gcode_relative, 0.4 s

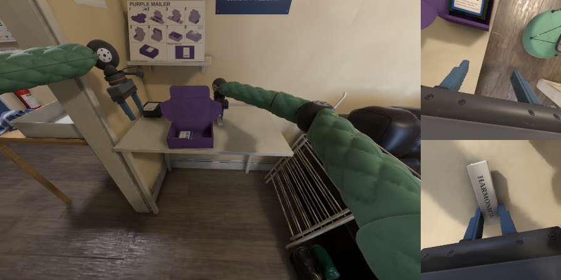R 975 -7 28, -3 -1 -100, -14 99 0, 27. L 665 341 222, 0 -21 -98, -100 -7 1, 78. Base. Camera 150 8 495, 78 4 -62, 5 -100 0

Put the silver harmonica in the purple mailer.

T1 G91 G1 X-1.0 Y0.0 Z17.3 A0.0 B0.0 C0.0 S0.0
T2 G91 G1 X-0.3 Y0.0 Z0.2
